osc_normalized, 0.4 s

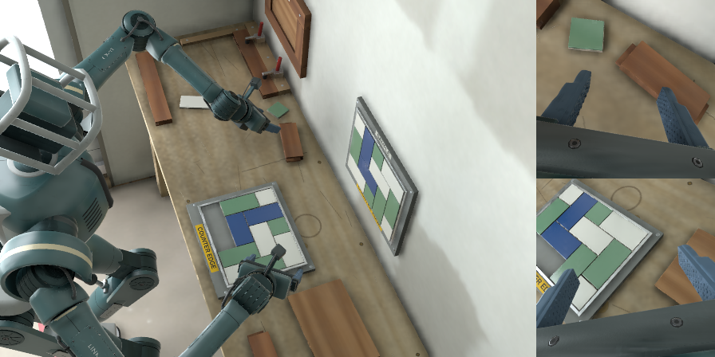R 525 -156 153, 34 67 -65, 89 -45 0, 104. L 569 368 73, 58 35 -74, 51 -86 -1, 70. Base. Camera 381 -977 1562, 9 60 -79, 99 -12 2

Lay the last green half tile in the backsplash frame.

[0.000, 0.000, 0.000, 0.000, 0.000, 0.000, -0.89, 0.195, 0.469, -0.086, 0.021, -0.045, 0.163, -0.28, 0.000, 0.000, 0.000]
